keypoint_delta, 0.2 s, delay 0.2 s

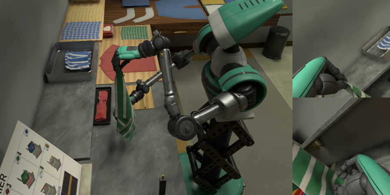R -128 1002 975, 0 25 -97, -100 -1 0, 20, tips 15 29 124, 21 64 126, 4 64 125, -12 64 121, -28 67 109. L -118 648 923, -41 91 4, 90 42 -10, 0, tips 15 -41 126, 21 -52 126, 4 -48 125, -13 -47 122, -28 -49 109. Base. Camera 1210, 0 66 75, 100 0 0

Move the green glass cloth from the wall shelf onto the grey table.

R499497516505500501496500501t500498500i500502500m500502500r500502500l500501500 L500500500504502500496498500t501480493i498513495m500504498r500500500l500500500 B500500500
